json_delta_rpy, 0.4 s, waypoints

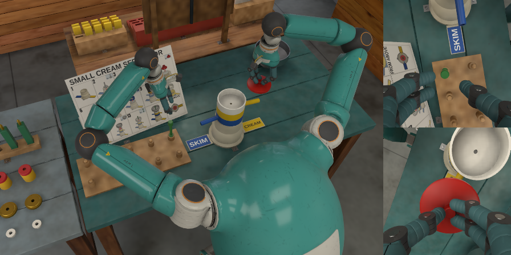R 368 -217 282, 0 -1 -100, 93 36 -1, 5, tips 0 -11 145, 12 11 147, -12 12 147. L 477 93 208, -9 -24 -97, -94 35 0, 30, tips 0 24 146, 12 -23 146, -12 -23 147. Base. Camera -264 448 1174, 51 -31 -80, -50 -87 2

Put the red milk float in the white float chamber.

{"right": {"position": {"x": 22.2, "y": 89.1, "z": -26.8}, "rotation": {"roll": 1.1, "pitch": 0.2, "yaw": -0.5}, "grip": 0.00, "thumb": {"thumb_x": 0.0, "thumb_y": 8.5, "thumb_z": -4.0}, "index": {"index_x": 0.0, "index_y": -6.8, "index_z": -2.6}, "middle": {"middle_x": 0.0, "middle_y": -7.8, "middle_z": -2.8}}, "left": {"position": {"x": 0.3, "y": -0.4, "z": -0.2}, "rotation": {"roll": -0.1, "pitch": 0.0, "yaw": 0.0}, "thumb": {"thumb_x": 0.0, "thumb_y": -0.5, "thumb_z": -0.5}, "index": {"index_x": 0.0, "index_y": -0.5, "index_z": 0.1}, "middle": {"middle_x": 0.0, "middle_y": 1.0, "middle_z": -0.5}}, "base": {"forward": 0.2, "left": -0.1, "turn_left": 0.0}}
